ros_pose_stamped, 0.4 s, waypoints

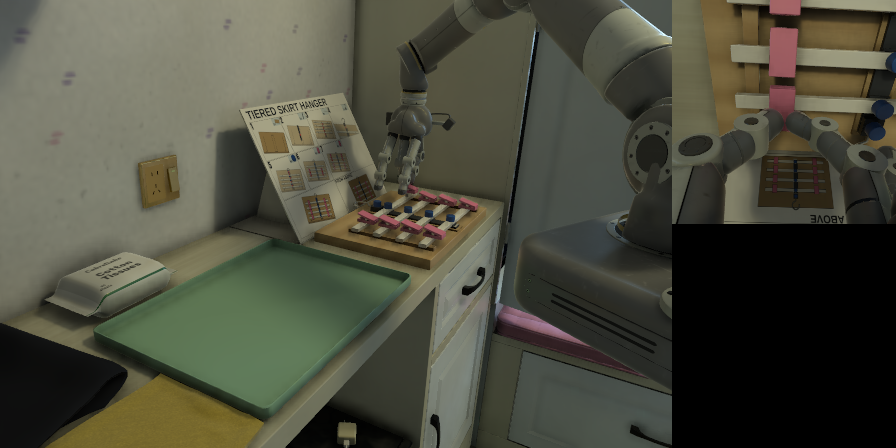R 744 -147 90, -1 0 -100, -47 88 0, 1, tips 0 -13 176, 30 101 173, 0 12 178, -30 101 173. Base. Camera -228 649 418, 80 -49 -34, -51 -86 2
pose: {position: {x: 0.7443, y: -0.1471, z: 0.0895}, orientation: {x: 0.244, y: -0.970, z: -0.001, w: 0.003}}
gripper: {position: 0.0012}
thumb: {thumb_x: 0.0000, thumb_y: -0.0127, thumb_z: 0.1758}
index: {index_x: 0.0303, index_y: 0.1013, index_z: 0.1731}
middle: {middle_x: 0.0000, middle_y: 0.0118, middle_z: 0.1780}
ring: {ring_x: -0.0303, ring_y: 0.1009, ring_z: 0.1728}
base: {forward: 0.0000, left: 0.0000, turn_left: 0.000}

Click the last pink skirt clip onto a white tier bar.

pose: {position: {x: 0.7453, y: -0.1465, z: 0.0864}, orientation: {x: 0.247, y: -0.969, z: 0.001, w: 0.004}}
gripper: {position: 0.0000}
thumb: {thumb_x: 0.0000, thumb_y: -0.0088, thumb_z: 0.1739}
index: {index_x: 0.0303, index_y: 0.1062, index_z: 0.1706}
middle: {middle_x: 0.0000, middle_y: 0.0061, middle_z: 0.1758}
ring: {ring_x: -0.0303, ring_y: 0.1057, ring_z: 0.1708}
